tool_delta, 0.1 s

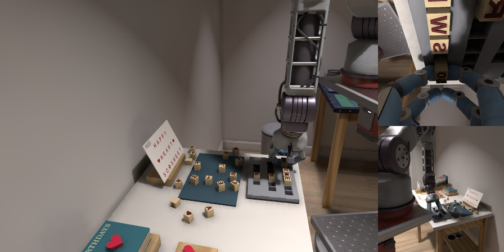R 282 451 741, 11 86 49, -97 -1 24, 14, tips 19 -14 147, 18 16 147, -18 7 143, -18 -7 143. Base. Camera 491, -2 40 92, 100 6 0

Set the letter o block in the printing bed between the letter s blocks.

R500500501500500500501t500499500i500500500m500501500r500499500 B500500500
